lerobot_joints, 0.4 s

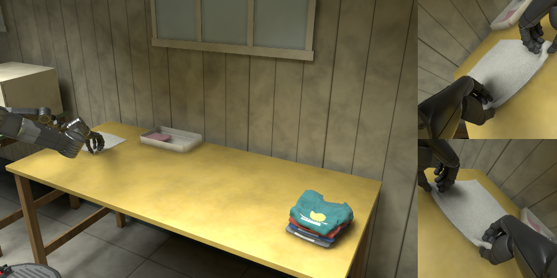R joints 54 18 -66 71 26 -56 45, 604 -61 17, 7 1 -100, 98 19 7, 14, tips 15 30 124, 21 58 125, 4 60 125, -13 58 122, -28 64 109. L joints 59 27 -73 69 43 -44 32, 621 132 17, 6 -2 -100, -95 31 -7, 13, tips 15 -31 124, 21 -58 126, 4 -59 125, -12 -59 122, -28 -62 109. Torso joints 336. Base. Camera -735 -1627 905, 78 48 -39, 52 -85 -2
{"right_j1.pos": 53.6, "right_j2.pos": 17.9, "right_j3.pos": -66.5, "right_j4.pos": 71.3, "right_j5.pos": 25.5, "right_j6.pos": -55.8, "right_j7.pos": 45.5, "right_grip.pos": 15, "right_thumb_x.pos": 15.4, "right_thumb_y.pos": 29.5, "right_thumb_z.pos": 124.4, "right_index_x.pos": 21.0, "right_index_y.pos": 58.0, "right_index_z.pos": 125.3, "right_middle_x.pos": 4.1, "right_middle_y.pos": 59.9, "right_middle_z.pos": 125.2, "right_ring_x.pos": -12.8, "right_ring_y.pos": 58.5, "right_ring_z.pos": 121.9, "right_little_x.pos": -27.7, "right_little_y.pos": 63.9, "right_little_z.pos": 109.5, "left_j1.pos": 58.9, "left_j2.pos": 27.4, "left_j3.pos": -73.4, "left_j4.pos": 68.8, "left_j5.pos": 43.1, "left_j6.pos": -43.8, "left_j7.pos": 31.6, "left_grip.pos": 13, "left_thumb_x.pos": 15.1, "left_thumb_y.pos": -30.8, "left_thumb_z.pos": 124.3, "left_index_x.pos": 21.3, "left_index_y.pos": -57.8, "left_index_z.pos": 125.7, "left_middle_x.pos": 4.3, "left_middle_y.pos": -59.1, "left_middle_z.pos": 125.3, "left_ring_x.pos": -12.3, "left_ring_y.pos": -59.3, "left_ring_z.pos": 121.9, "left_little_x.pos": -27.7, "left_little_y.pos": -61.6, "left_little_z.pos": 109.5, "t1.pos": 336.2, "forward.pos": 0.0, "left.pos": 0.0, "turn_left.pos": 0.0}

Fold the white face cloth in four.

{"right_j1.pos": 54.0, "right_j2.pos": 17.2, "right_j3.pos": -66.4, "right_j4.pos": 69.8, "right_j5.pos": 25.9, "right_j6.pos": -55.2, "right_j7.pos": 44.8, "right_grip.pos": 0, "right_thumb_x.pos": 14.5, "right_thumb_y.pos": 36.7, "right_thumb_z.pos": 124.4, "right_index_x.pos": 21.0, "right_index_y.pos": 49.0, "right_index_z.pos": 124.8, "right_middle_x.pos": 4.1, "right_middle_y.pos": 52.0, "right_middle_z.pos": 125.3, "right_ring_x.pos": -12.8, "right_ring_y.pos": 48.8, "right_ring_z.pos": 122.0, "right_little_x.pos": -27.9, "right_little_y.pos": 53.9, "right_little_z.pos": 109.5, "left_j1.pos": 59.3, "left_j2.pos": 26.3, "left_j3.pos": -73.3, "left_j4.pos": 66.8, "left_j5.pos": 43.9, "left_j6.pos": -43.4, "left_j7.pos": 30.4, "left_grip.pos": 0, "left_thumb_x.pos": 15.2, "left_thumb_y.pos": -36.8, "left_thumb_z.pos": 124.4, "left_index_x.pos": 21.4, "left_index_y.pos": -48.7, "left_index_z.pos": 124.8, "left_middle_x.pos": 4.3, "left_middle_y.pos": -51.7, "left_middle_z.pos": 125.3, "left_ring_x.pos": -12.3, "left_ring_y.pos": -49.7, "left_ring_z.pos": 122.0, "left_little_x.pos": -27.9, "left_little_y.pos": -51.9, "left_little_z.pos": 109.5, "t1.pos": 336.1, "forward.pos": -0.1, "left.pos": 0.0, "turn_left.pos": 0.0}
